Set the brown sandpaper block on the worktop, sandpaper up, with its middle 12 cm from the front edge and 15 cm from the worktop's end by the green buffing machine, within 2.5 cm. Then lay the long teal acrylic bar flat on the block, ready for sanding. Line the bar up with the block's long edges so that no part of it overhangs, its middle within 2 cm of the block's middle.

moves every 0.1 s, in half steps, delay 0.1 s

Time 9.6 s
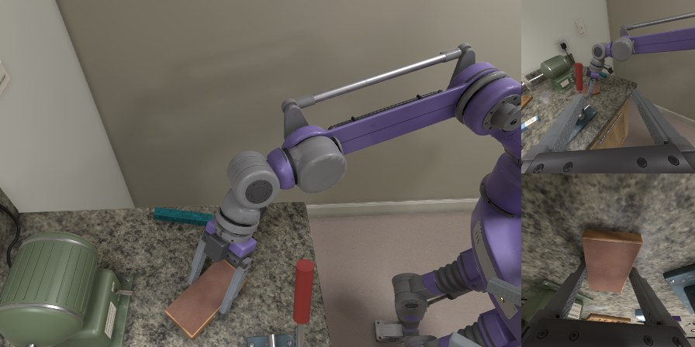C549 R478664320469588463576500435070e595596378 L557598289435536567573505568080e661561329

R508472507500508500500
R527468521500520500500
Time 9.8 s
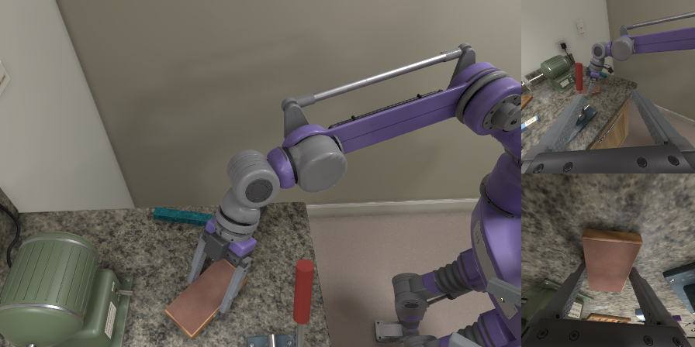C549 R478661321468588464575500434070e596594379 L557598289435536567573505568080e661561329

R547472537500530500500
R561482548500536500500
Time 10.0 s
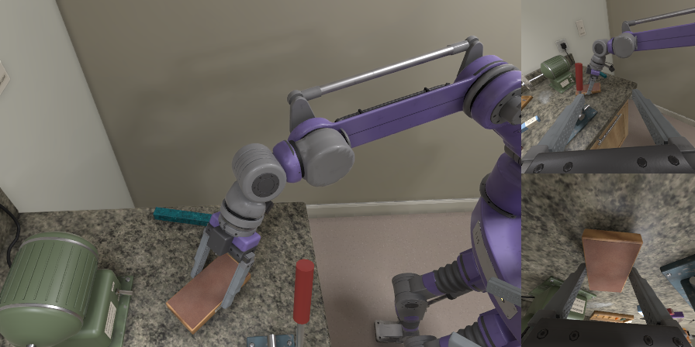C549 R482658323465588467569500428070e602586381 L557598289435536567573505568080e661561329

R565492549500536500500
R565500549500536500500
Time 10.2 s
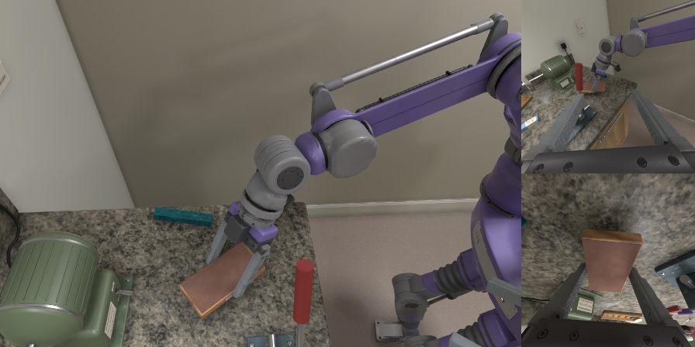C549 R490657330460587473556500417070e610579384 L557598289435536567573505568080e661561329

R559506545501534498500
R544516534501528498500
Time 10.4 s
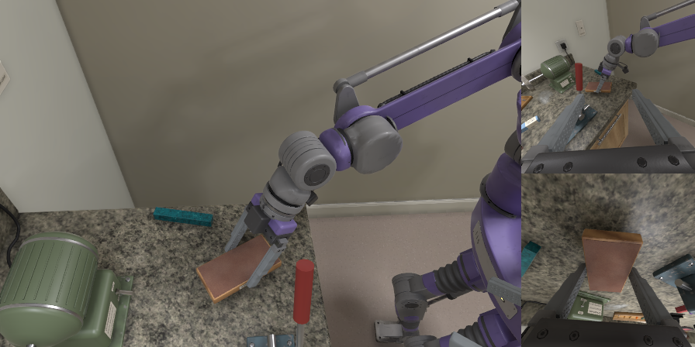C549 R496657334457587477547500412070e616574386 L557598289435536567573505568080e661561329

R525524520501520498500
R510518509500512500500
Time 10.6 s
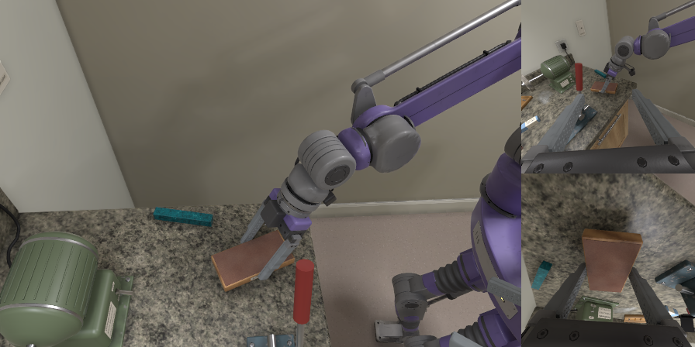C549 R500659337455588481539500408070e619572387 L557598289435536567573505568080e661561329

hold
hold
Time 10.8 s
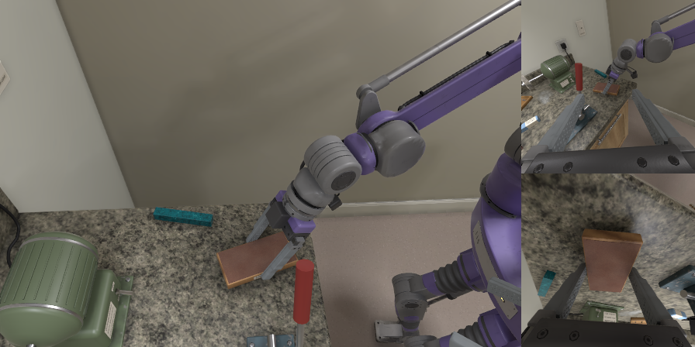C549 R500661338455588483535500406070e619572387 L557598289435536567573505568080e661561329

hold
R500508500
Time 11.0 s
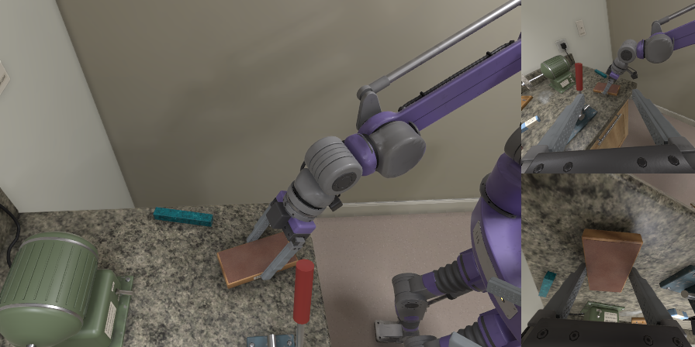C549 R500661338455588483535500406070e619572387 L557598289435536567573505568080e661561329

R500516500
R500514500
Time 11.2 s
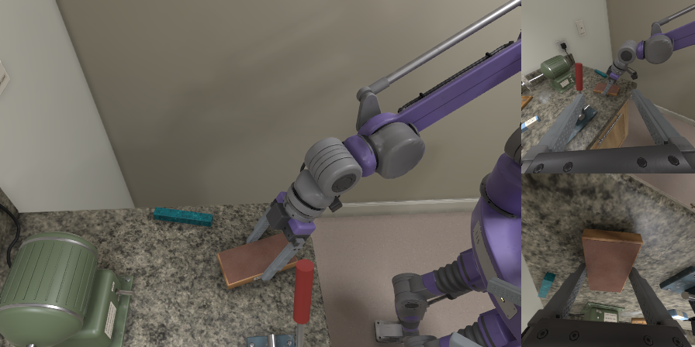C549 R500662338455588483536500407070e618572386 L557598289435536567573505568080e661561329

R500508500
R500504500
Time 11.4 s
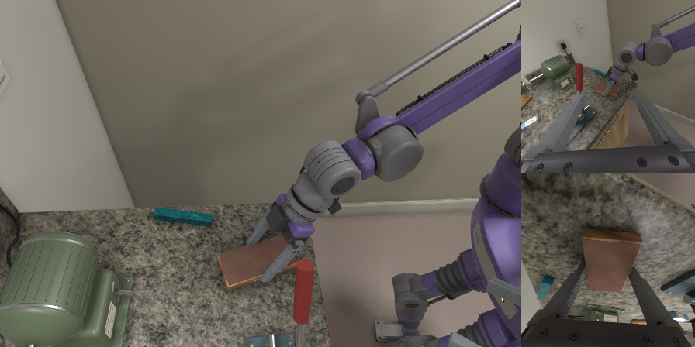C549 R500663338455588483536500407070e618573386 L557598289435536567573505568080e661561329

hold
hold
R500500500500500500511
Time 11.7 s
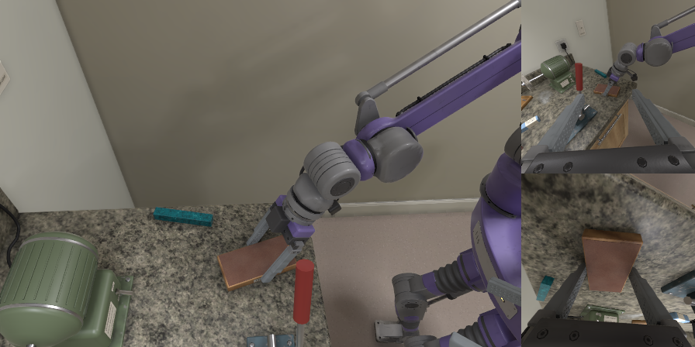C549 R500663338455588483536500407070e618573386 L557598289435536567573505568080e661561329

hold
hold
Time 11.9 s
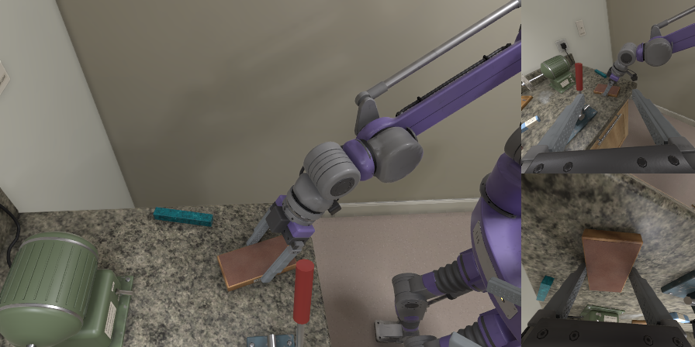C549 R500663338455588483536500407076e618573386 L557598289435536567573505568080e661561329

hold
R498490499
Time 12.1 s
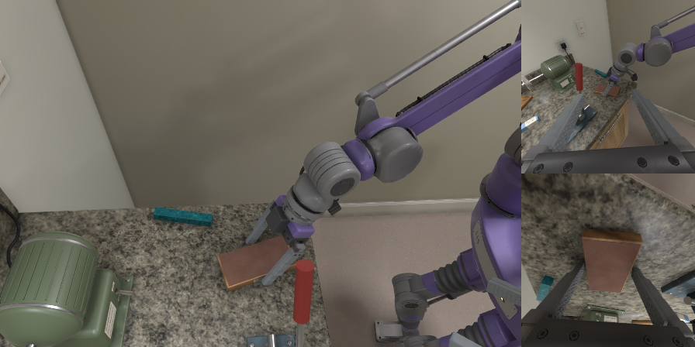C549 R500663338455588483536500407080e618573386 L557598289435536567573505568080e661561329

R498470501
R484454512501506498500
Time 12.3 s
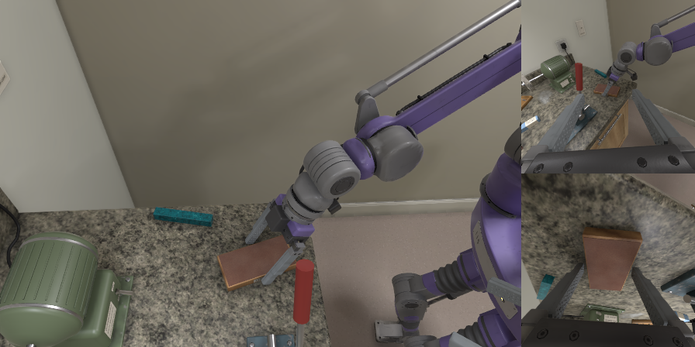C549 R500661338455588483536500407080e618572387 L557598289435536567573505568080e661561329

R460448528501516498500
R439456542501526498500
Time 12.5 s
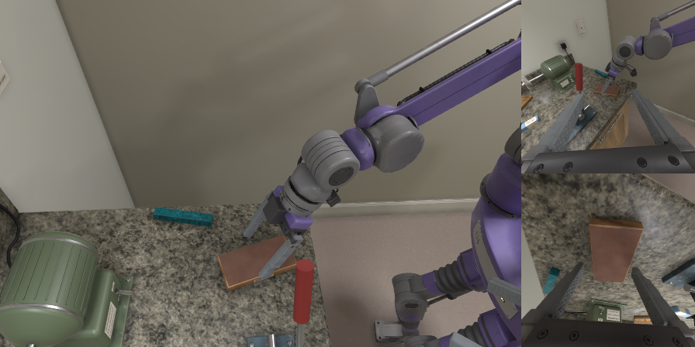C549 R496655340455588486530500405080e618573387 L557598289435536567573505568080e661561329

R426472551500530500500
R419486555500532500500
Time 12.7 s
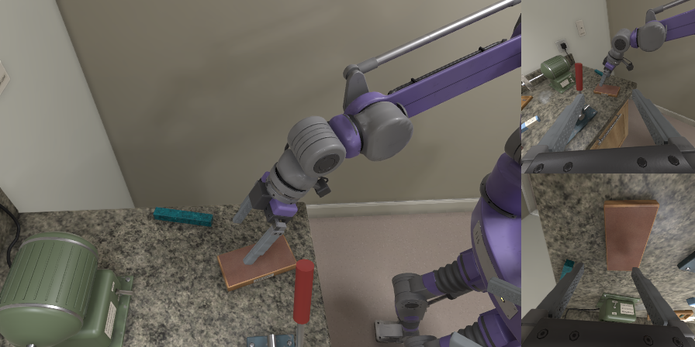C549 R489652346454588491520500402080e613576386 L557598289435536567573505568080e661561329

R418494557500532500500
R418498557499530502500
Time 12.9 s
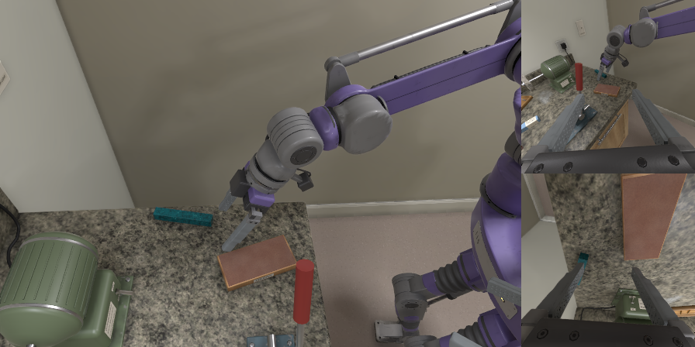C549 R480651352454589496508500400080e607581386 L557598289435536567573505568080e661561329

R418500557501530502500
R429504549501528502500
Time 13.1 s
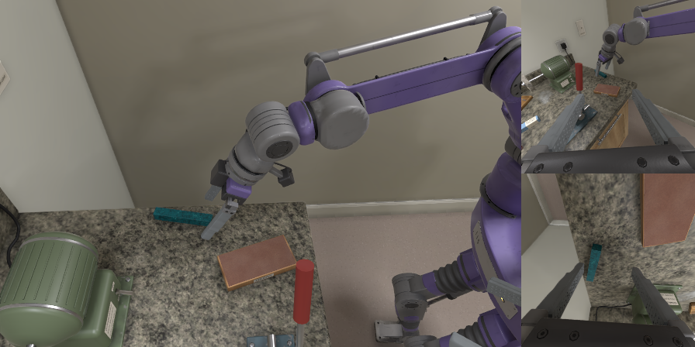C549 R471651358453588502497500400080e600587385 L557598289435536567573505568080e661561329

R450514533499522502500
R471516518499514504500
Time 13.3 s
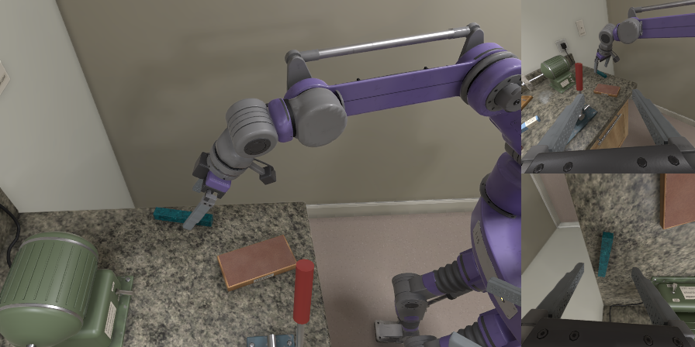C549 R466652362453588505488500401080e596593385 L557598289435536567573505568080e661561329

R488508507
hold
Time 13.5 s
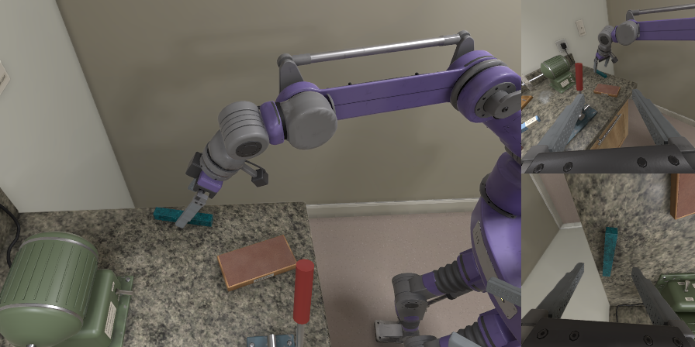C549 R464653363452588507486500401080e595594384 L557598289435536567573505568080e661561329

hold
hold
R496520499500500500464
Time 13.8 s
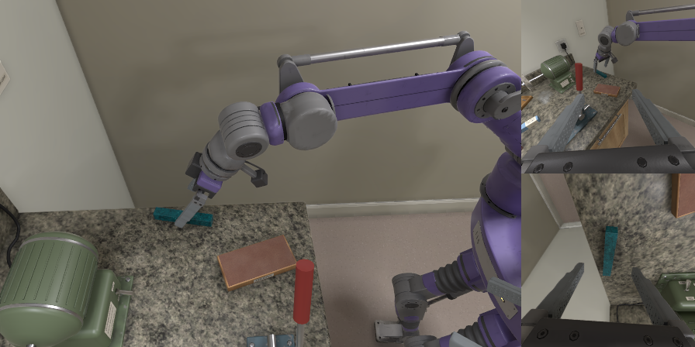C549 R464653363452588507486500401080e595594384 L557598289435536567573505568080e661561329

R494540500
R491544501
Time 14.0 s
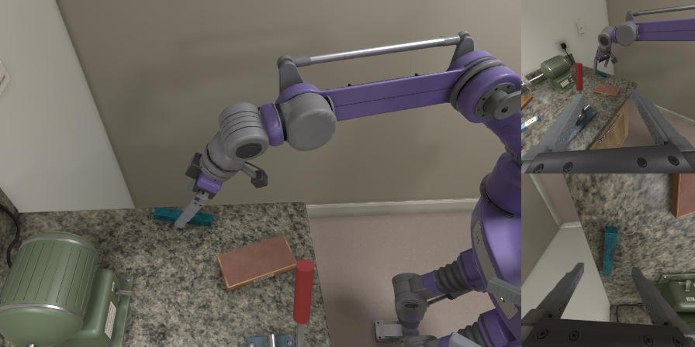C549 R464656363452588507486500401080e594595384 L557598289435536567573505568080e661561329

R491534501
R494522500501498498500
